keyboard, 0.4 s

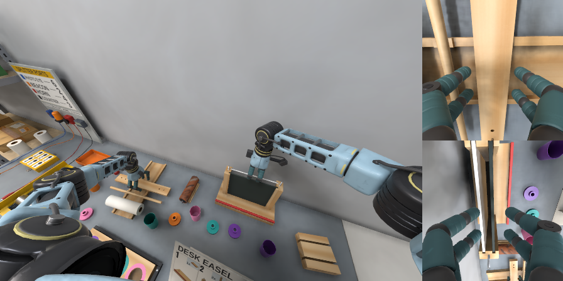R 187 508 357, -1 100 0, -38 -1 -93, 34, tips 18 -25 131, 19 25 131, -19 25 131, -19 -25 131. L -405 730 447, 0 100 0, 28 0 96, 58, tips 18 37 131, 19 -37 131, -19 -37 131, -19 37 131. Base. Head 22 41. Camera 771, 0 66 75, 100 0 0

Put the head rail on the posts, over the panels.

L> f3
